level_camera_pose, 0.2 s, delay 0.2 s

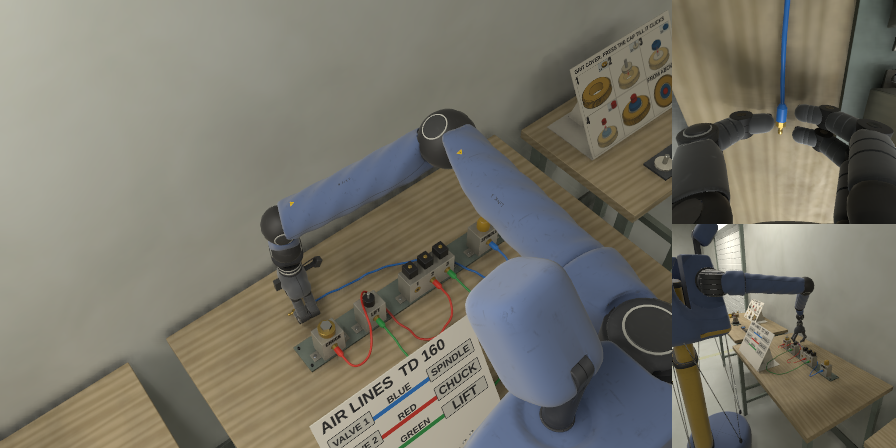R -240 1646 1030, 0 100 0, 50 0 -87, 22, tips 0 -23 159, 15 22 160, -15 22 160. Base. Camera 1675, -7 78 62, 100 9 0
R440912508500600500550500413022t500500500i500500500m500500500 B500500500

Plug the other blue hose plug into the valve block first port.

R440914509500600500551500414022i500501500
